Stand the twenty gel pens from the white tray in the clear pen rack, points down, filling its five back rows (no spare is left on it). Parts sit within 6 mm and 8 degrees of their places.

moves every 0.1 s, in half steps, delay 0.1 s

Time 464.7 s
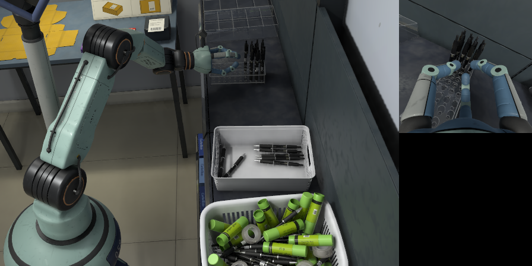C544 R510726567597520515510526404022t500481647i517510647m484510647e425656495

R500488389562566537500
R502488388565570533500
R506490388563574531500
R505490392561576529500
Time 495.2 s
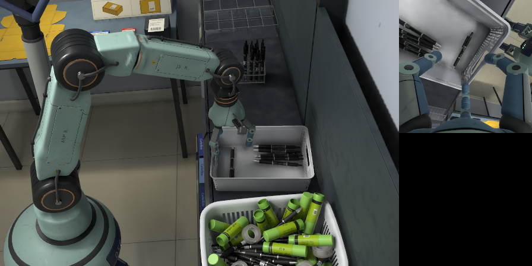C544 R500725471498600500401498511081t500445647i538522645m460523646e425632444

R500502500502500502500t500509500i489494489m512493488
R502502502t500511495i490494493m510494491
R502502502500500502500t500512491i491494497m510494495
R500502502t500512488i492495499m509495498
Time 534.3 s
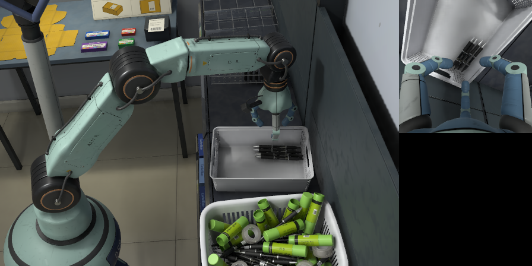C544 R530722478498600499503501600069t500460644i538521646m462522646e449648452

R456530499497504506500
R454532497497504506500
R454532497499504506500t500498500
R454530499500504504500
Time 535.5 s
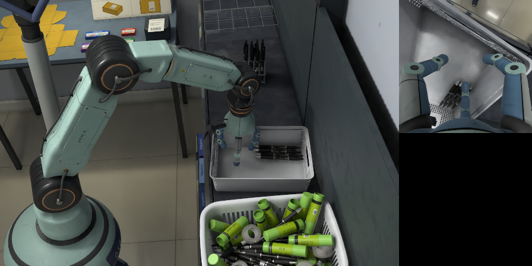C544 R506743477491599495510505599074t500455646i539522647m461523647e441642451

R500516500
R500510500
R500506500
R502502500
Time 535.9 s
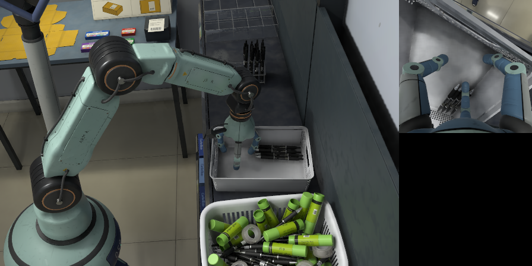C544 R506746477491599496510505599074t500455646i539522647m461523647e441642452

R504502500
R510500499
R515500496
R521500494
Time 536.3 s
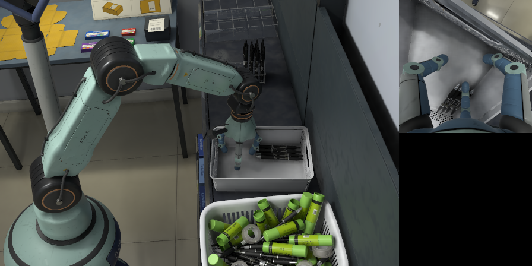C544 R508746477491599495510505599074t500455646i539522647m461523647e443643452

R527500495
R535500492
R541500488
R545500489
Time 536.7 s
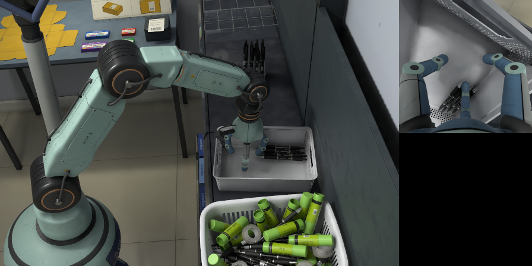C544 R514746476491599496510505599074t500455646i539522647m461523647e447647452

R547502489
R547502491
R549500491
R549500493500502500500
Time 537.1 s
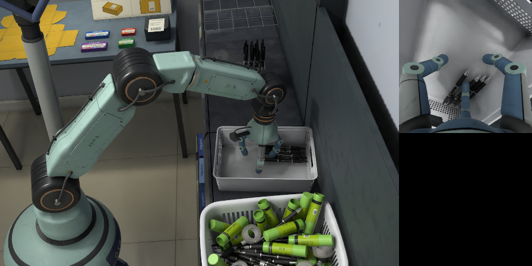C544 R524746473490599496510505599074t500455646i539522647m461523647e454653452

R547500491500506500500
R538500486500518500500
R522500480500532500500
R501500476500544502500
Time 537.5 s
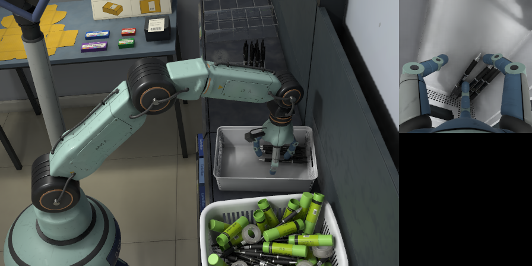C544 R533746471489599497519505598074t500455646i539522647m461522647e460659451

R482498476499552508500
R470496477499548510500
R466494478499538510500
R473488487499524508500
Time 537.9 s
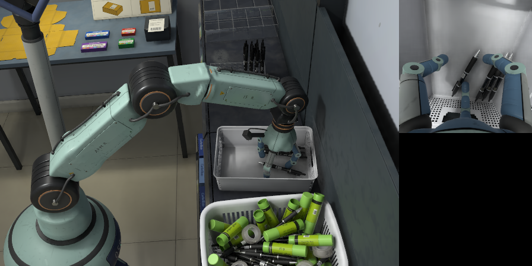C544 R529745466483599501551508586074t500455646i539522647m461522647e458657448

R487484493499510506500
R496482498
R500482500
R500488500500500500500
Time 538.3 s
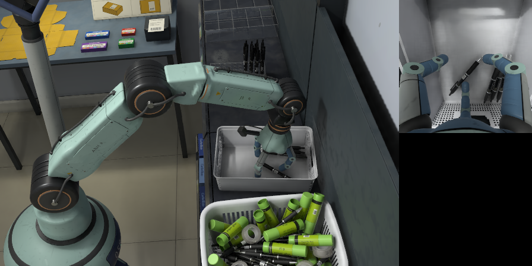C544 R526742464480598502557510581074t500455646i539522647m461522647e457655447

hold
hold
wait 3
R500502500
hold
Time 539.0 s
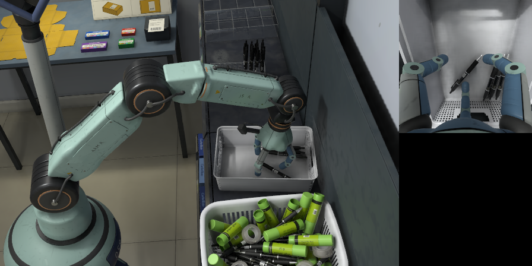C544 R526741464480598502557510581074t500455646i539522647m461522647e457655447

hold
hold
R500496500t500507494i490494487m510494487
R500492500t500511489
R500480500t500512487i490494488m510494488
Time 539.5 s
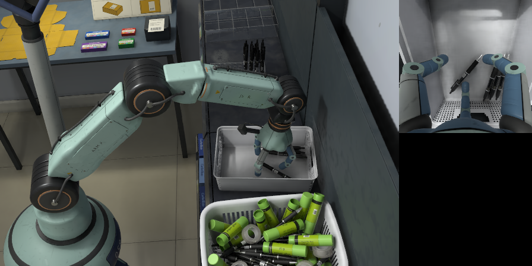C544 R526741464480598502557510581062t500459644i533519641m467519641e457655447

R500468500502494500500t500511491i491495495m509495495
R502458502504480498500i490495498m509495498
R502456504507464495500i495497499m505497499
R501460506509444493500t500503500i495498500m505497500
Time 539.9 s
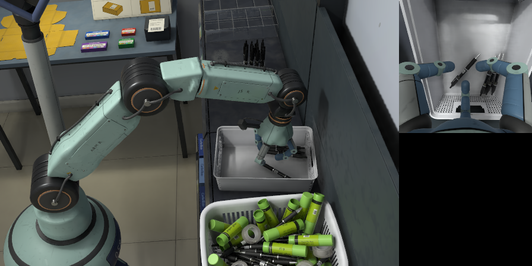C544 R527733465481598502549508587036t500472633i522513633m478513633e455653447

R503464506511426493500t500505500i498499500
R505472509511412491500t500497501i496498499m504498499
R505478509511404489500t500501498i494497497m506497497
R505480511509400489500t500501499i498499499m502499499
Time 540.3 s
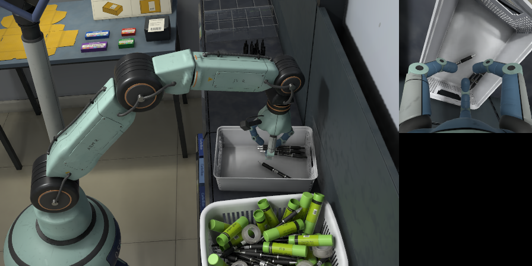C544 R528726466487599501493498600030t500473633i519511632m482511633e452650447

R503480510507400491500t500506498i496498498m504498498
R505480509507398491500t500504501i503501502m497502502
R505482507505402490500
R503484506503414492500
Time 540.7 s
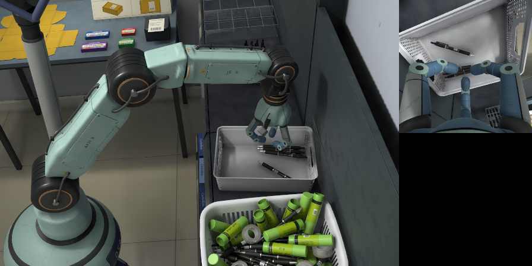C544 R529722468495600500426496568024t500478632i516510632m484510632e448647447

R503486508501430494500m498501500
R501492506501450494500m499500500
R502496502500468496500
R500496500
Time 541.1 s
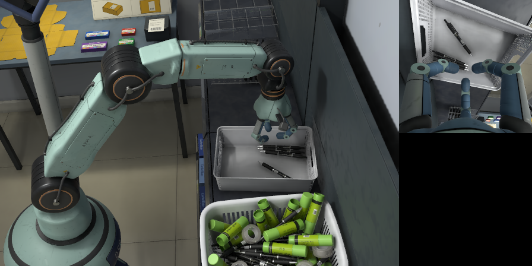C544 R529720469500600500404500527027t500478633i519511633m481511633e446645448

R500498500500496500500
hold
hold
R505514494t500502499i498499499m502499499
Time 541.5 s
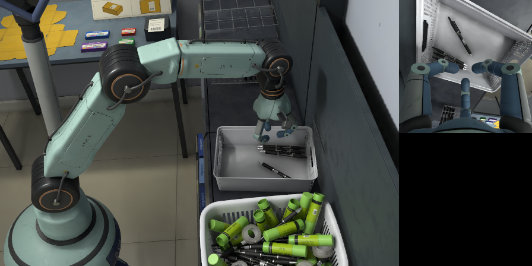C544 R530719469500600500403500523027t500478633i519511633m481511633e446645448

R509530489t500504498i494497497m505497497
R518554482t500502499i498499499m502499499
R525574476t500503499i495497498m505497498
R525586474t500500501i500500501m500500501
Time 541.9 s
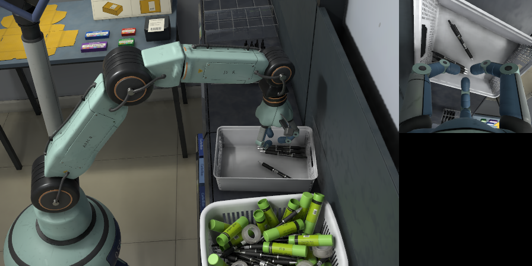C544 R532728466500600500403500523021t500481631i515509631m484509631e451649447

R523588474t500502499i496498498m504498498
R516578480t500499501i503502502m498501502
R509564487
R505546494i503502502
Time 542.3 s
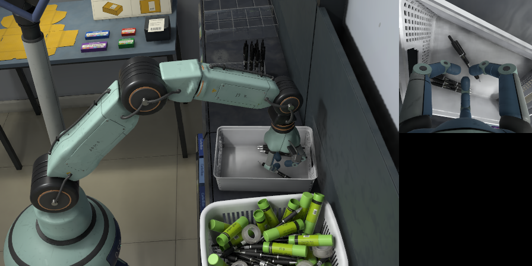C544 R537746461500600500403500523018t500482632i514508631m486508631e457655446

R502532500
R500518500
R500510500
hold
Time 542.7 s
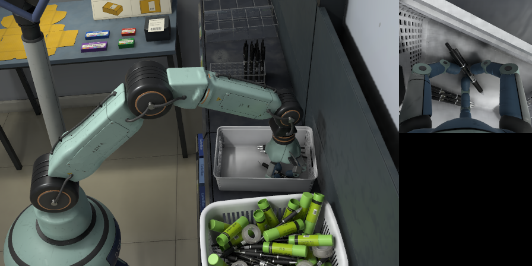C544 R537752461500600500403500523022t500481632i516510633m484509632e458656446

hold
Rt500505500i496498500m504498500
R498504500
Rt500505500i496498500
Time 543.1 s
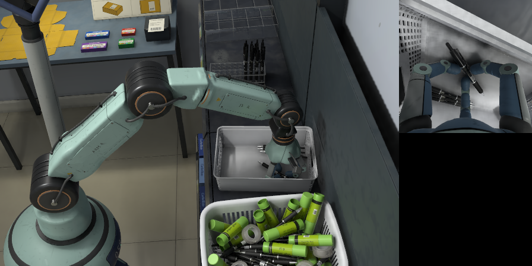C544 R537752461500600500403500523016t500484632i514508632m486508632e458656446

Rt500502500i501500500m504498500
Rt500499500m504498500
Rt500498500m504498500
Rm504498500
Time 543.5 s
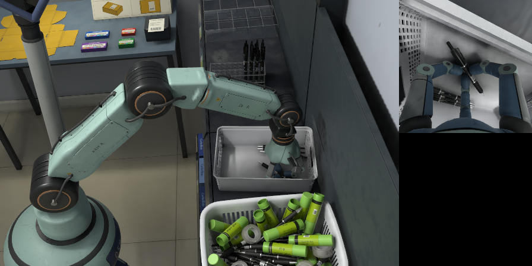C544 R537752461500600500403500523014t500485632i515508632m489506632e458656446

Rm504498500
Rm504498500
Rm504498500
Rm504498500
Ri499501500m505499500
